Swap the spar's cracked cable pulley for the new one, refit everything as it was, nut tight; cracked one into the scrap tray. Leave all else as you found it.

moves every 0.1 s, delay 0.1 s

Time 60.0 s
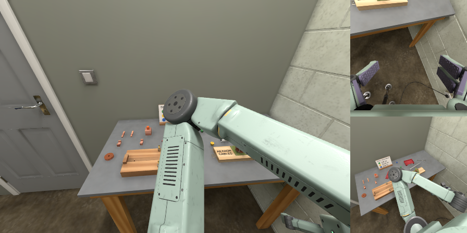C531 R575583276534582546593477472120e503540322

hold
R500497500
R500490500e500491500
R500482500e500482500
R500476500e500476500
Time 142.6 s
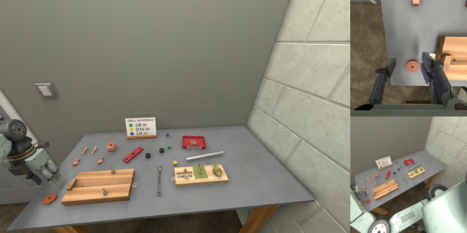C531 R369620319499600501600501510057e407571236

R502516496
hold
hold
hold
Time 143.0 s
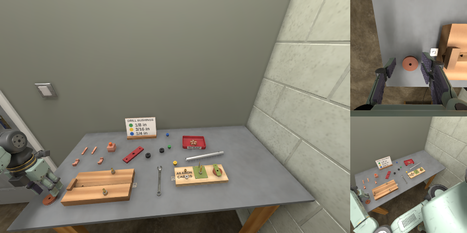C531 R370625317500600501600500510057e407573235

R502499496
R503497491
R503499489
R503502491
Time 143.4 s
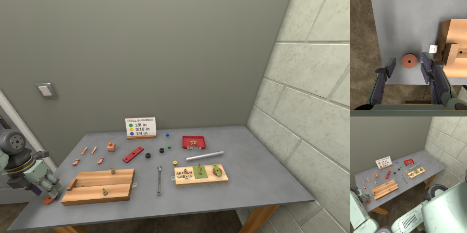C531 R371625314500600501600500510057e408573232

R502503495
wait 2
R500500500
R500501500
R500507500
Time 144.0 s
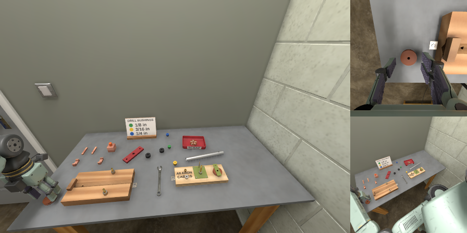C531 R371626313500600500600500510057e408573230

R500513500
R500514500
R500510500
R500506500
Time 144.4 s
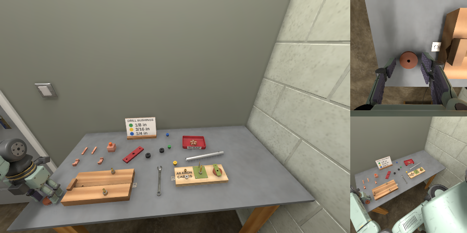C531 R371630313500600500600500510057e408576230

R500504500
hold
hold
R500500500499500500478
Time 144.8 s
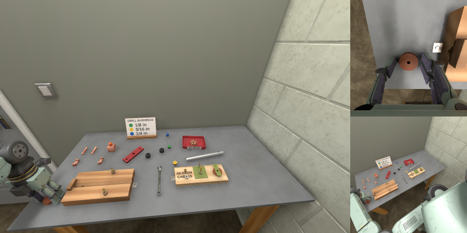C531 R371632313500600500600500510057e408576230

hold
hold
hold
hold
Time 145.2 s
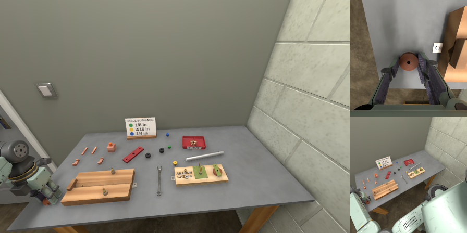C531 R371632313500600500600500510040e407576230

hold
hold
hold
R500489500501500501500
R501477500502500504500
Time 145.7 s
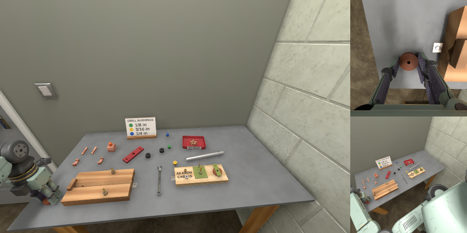C531 R371631313500600500600500510040e408576230

R505463501505500509500
R512457503508500513500
R524458505510500515500e508484473
R536464507511501515500
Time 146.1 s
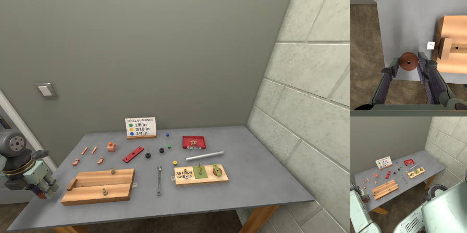C531 R375616314485599508598514511040e410568222

R545473509511501513500
R549482509511501510500
R552491510508500505500
R555496510504501499500
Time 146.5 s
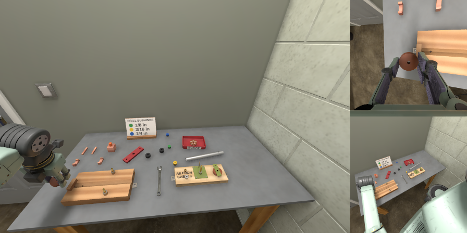C531 R394606317467592523594530513040e413564214

R556499510502501496500
R556500510502501495500
R555501509502501495500
R554501510502501495500
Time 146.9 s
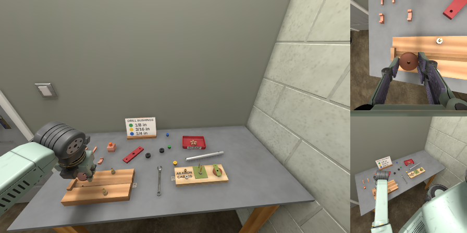C531 R417605321471592527596526513040e412562219

R556500510502501494500
R556500510502501494500
R555500510502502494500
R556500510502502494500
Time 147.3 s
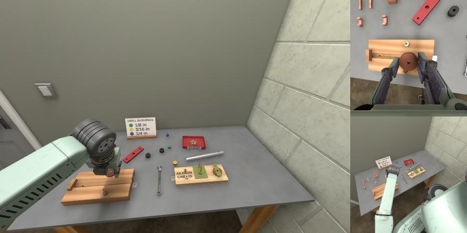C531 R440605326478593531597519513040e411559229

R555500509502501494500
R556500509502501494500
R555500510502502493500
R555500510502502493500
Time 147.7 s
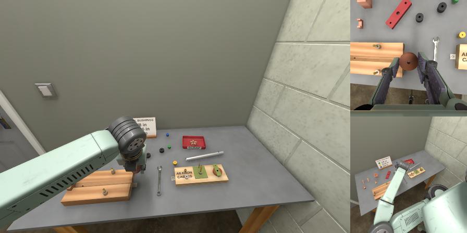C531 R463605330486593534599511512040e411555244

R556500510501501493500
R556500509501501493500
R555500509498502493500
R555501509494502493500e517502559
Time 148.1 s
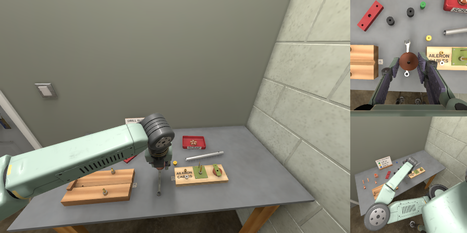C531 R486605334495593535599501510040e415550264

R554501508489501495500e523509568
R555503508485500496500e533504569
R555505508484500499500e541499566
R551507507484500500500e543510562
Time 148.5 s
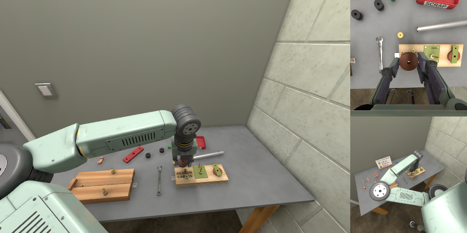C531 R510606337502598518599496510040e428551292

R540511505487500501500e537515549
R528514504490500502500e528511533
R514510502495501501500
hold
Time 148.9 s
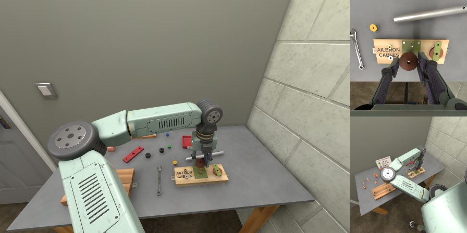C531 R525610340500600500600500510040e441555308

hold
hold
hold
hold
R500502500
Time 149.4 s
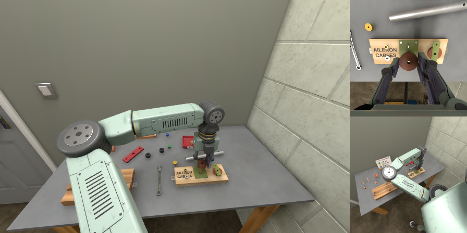C531 R525611340500600500600500509040e440555308

R500504500
R500506500
R500505500
R500503500
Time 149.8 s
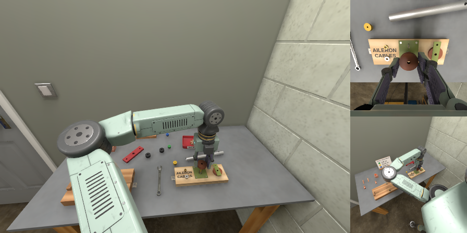C531 R525613340500600500600500509040e440556308

hold
hold
R500505500
R500511500
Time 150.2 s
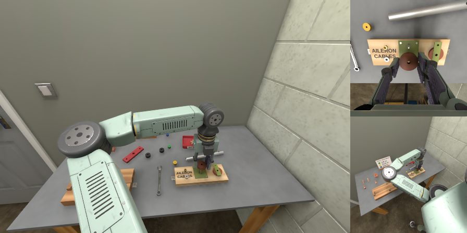C531 R525614340500600500600500509040e440556308

R500514500
R500514500
R500512500
R500511500
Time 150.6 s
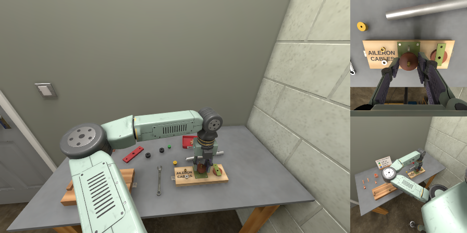C531 R525619340500600500600500509040e440559309

R500509500
R500507500
R500505500
R500503500
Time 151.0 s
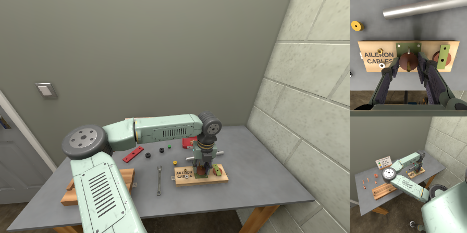C531 R525623340500600500600500509040e440560309

hold
hold
R500500500500500500517
hold
hold
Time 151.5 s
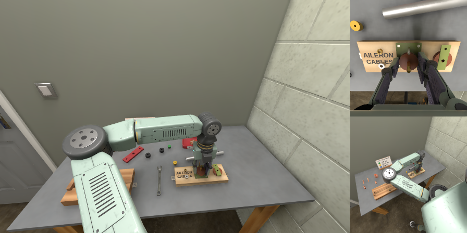C531 R525623340500600500600500509042e440560309

hold
hold
hold
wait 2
R500490500
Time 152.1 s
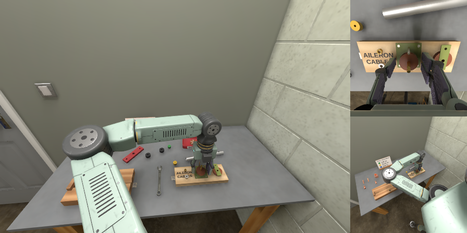C531 R525623340500600500600500509057e440560309

R500480500
R500473500
R498473499500500500469
R488476496
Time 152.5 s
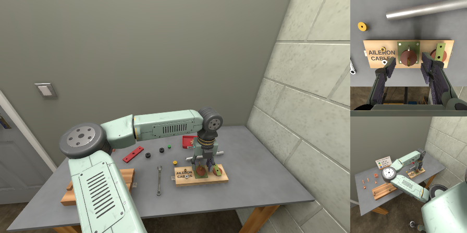C531 R525614340500600500600500509057e440556308

R477483492
R466499489
R461515488e469515473
R472527491
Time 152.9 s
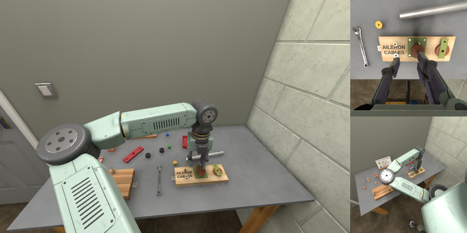C531 R514610336500600500600500509031e430557298

R486530495
R497519498
R500507500
hold
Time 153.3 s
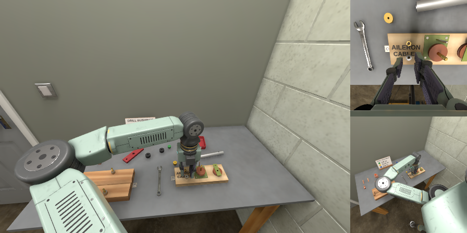C531 R509620334500600500600500509026e427562296

hold
R500506500
R500512500
R500514500
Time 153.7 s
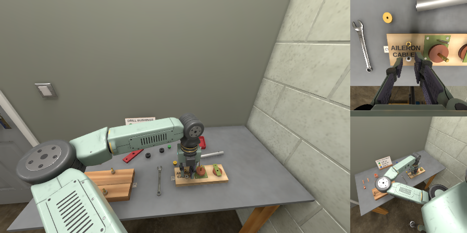C531 R509623334500600500600500509026e427563296

R500511500
R500507500
R500504500
hold
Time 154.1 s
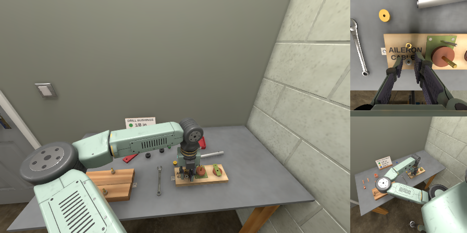C531 R509626334500600500600500509026e427564297

hold
R500500500500499500483
hold
R500500500500500500500
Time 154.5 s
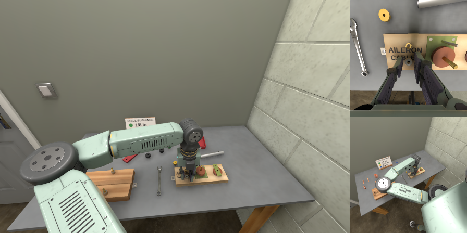C531 R509626334500600500600500510019e427564297

hold
hold
hold
hold
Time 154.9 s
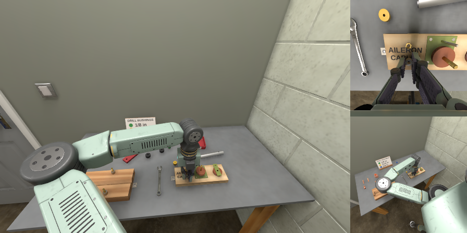C531 R509626334500600500600500509013e427564297

hold
R500489500
R501478501
R505466502
R511460503
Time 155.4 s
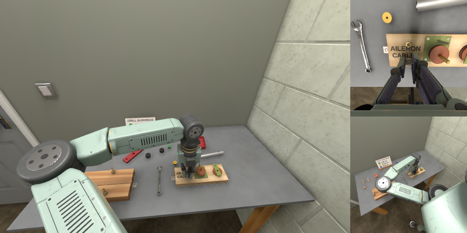C531 R510618335500600500600500509013e428560296

R524467508
R535481512
R535497512e529497528
R527507509e521503521
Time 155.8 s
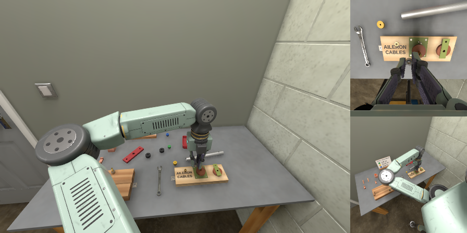C531 R521609339499600500600501509013e438554305

R514508505
hold
hold
hold
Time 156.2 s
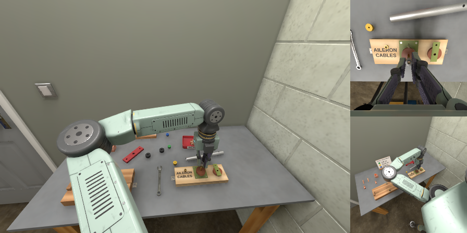C531 R525611340500600500600500509013e440555308

hold
R500503500
R500505500
R500506500
R500505500
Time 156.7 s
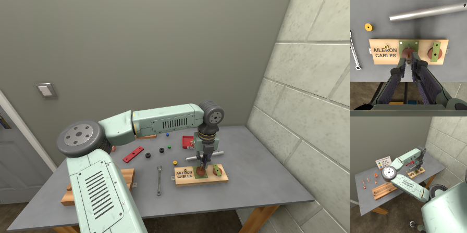C531 R525612340500600500600500509013e440556308

R500503500
hold
hold
R500506500
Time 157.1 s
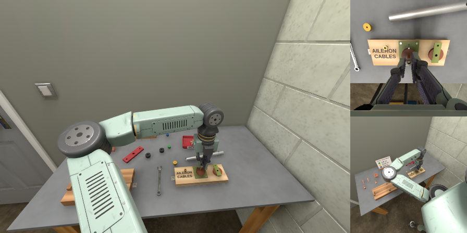C531 R525613340500600500600500509013e440556308

R500511500
R500514500
R500512500
R500510500
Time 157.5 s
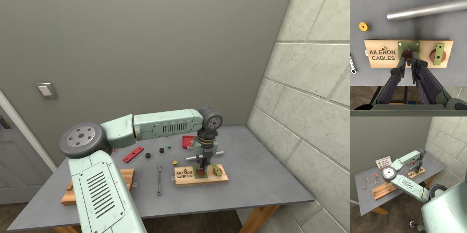C531 R525618340500600500600500509013e440558309

R500508500
R500505500
R500502500
R500501500
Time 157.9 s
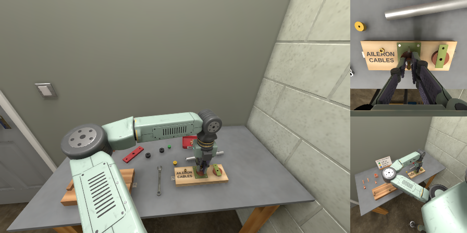C531 R525620340500600500600500509013e440559309

hold
hold
R500501500500500500514
hold
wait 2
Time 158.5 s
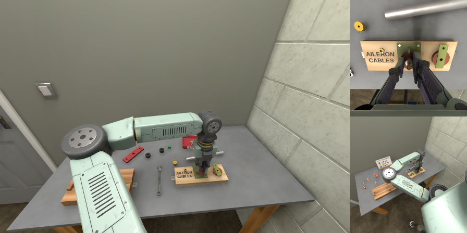C531 R525621340500600500600500509026e440559309

hold
R500500500
hold
hold
R500490500
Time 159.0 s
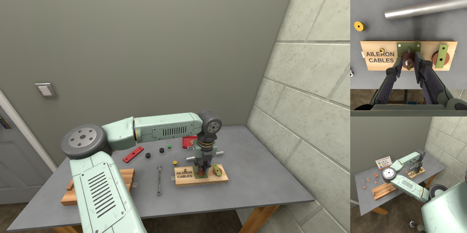C531 R525621340500600500600500509027e440559309

R500480500
R501474500
R505475500500500500530
R520481501
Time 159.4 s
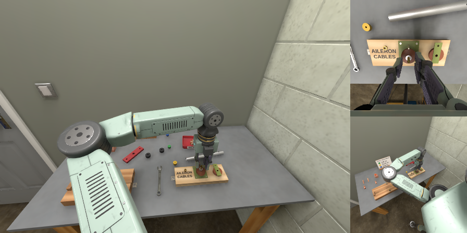C531 R526611340500600500600500509027e441555308

R537490503
R544506503
R542519503
R527527502
